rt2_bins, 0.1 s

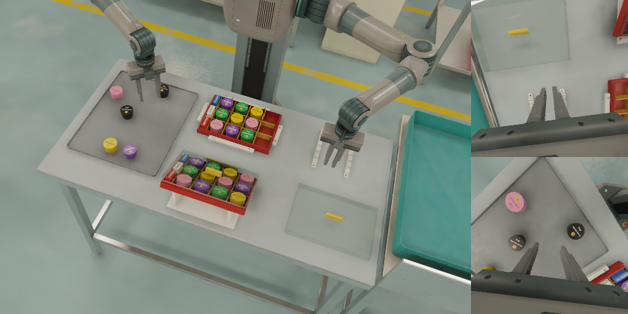R 540 -270 74, 0 1 -100, -69 72 0, 56. L 596 447 102, 0 0 -100, 2 -100 0, 17. Base. Camera 1521 318 1277, -57 -13 -81, -33 94 8

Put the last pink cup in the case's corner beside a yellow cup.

0 128 107 128 128 128 127 143 128 128 128 128 128 128 221 128 128 128
